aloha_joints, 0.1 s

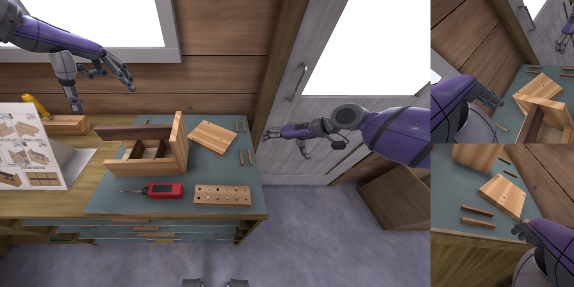R joints 93 65 -85 92 105 -46 -43, 512 -262 62, 0 0 -100, 53 85 0, 96, tips 15 -36 107, 21 130 107, 4 130 108, -12 131 105. L joints 106 72 -50 118 95 -83 12, 443 241 335, 0 0 -100, -82 58 0, 96, tips 15 12 123, 24 -102 126, 6 -106 125, -10 -41 66. Torso joints 441. Base. Head 1 49. Camera 160 1 502, 66 1 -75, 1 -100 0
[1.842, 1.257, -0.868, 2.066, 1.661, -1.440, 0.207, 1.00, 0.015, 0.012, 0.123, 0.024, -0.102, 0.126, 0.006, -0.106, 0.125, -0.010, -0.041, 0.066, 1.628, 1.136, -1.475, 1.610, 1.833, -0.802, -0.747, 1.00, 0.015, -0.036, 0.107, 0.021, 0.130, 0.107, 0.004, 0.130, 0.108, -0.012, 0.131, 0.105, 0.441, 0.000, 0.000, 0.000, 0.010, 0.855]

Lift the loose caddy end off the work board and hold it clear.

[1.841, 1.257, -0.868, 2.066, 1.661, -1.439, 0.207, 1.00, 0.015, 0.012, 0.123, 0.024, -0.106, 0.124, 0.006, -0.106, 0.125, -0.010, -0.041, 0.066, 1.665, 1.112, -1.523, 1.700, 1.602, -0.717, -0.360, 1.00, 0.015, -0.036, 0.106, 0.021, 0.130, 0.107, 0.004, 0.130, 0.108, -0.012, 0.131, 0.105, 0.441, 0.000, 0.000, 0.000, 0.010, 0.855]
